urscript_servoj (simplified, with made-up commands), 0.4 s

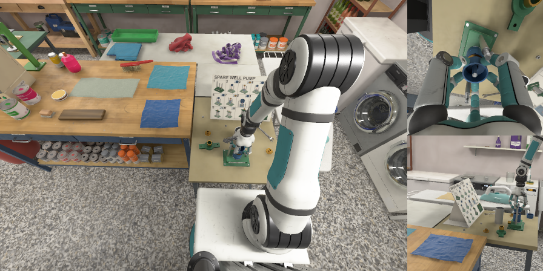R joints 0 30 130 1 20 35, 447 5 140, 0 1 -100, 81 -58 0, 48, tips 0 -30 146, 29 -9 147, 19 27 146, -20 27 146, -30 -10 146. Torso joints 865. Base. Camera 12 189 938, 54 2 -84, 3 -100 0
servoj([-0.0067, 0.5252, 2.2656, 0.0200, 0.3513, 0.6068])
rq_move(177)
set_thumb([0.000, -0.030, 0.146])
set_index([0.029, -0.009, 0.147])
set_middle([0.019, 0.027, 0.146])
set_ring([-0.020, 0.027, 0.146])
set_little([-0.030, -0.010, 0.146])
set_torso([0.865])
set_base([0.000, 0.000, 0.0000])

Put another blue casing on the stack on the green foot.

servoj([-0.0071, 0.5704, 2.2582, 0.0225, 0.3115, 0.6042])
rq_move(201)
set_thumb([0.000, -0.023, 0.143])
set_index([0.016, -0.005, 0.141])
set_middle([0.013, 0.018, 0.141])
set_ring([-0.013, 0.017, 0.141])
set_little([-0.019, -0.006, 0.142])
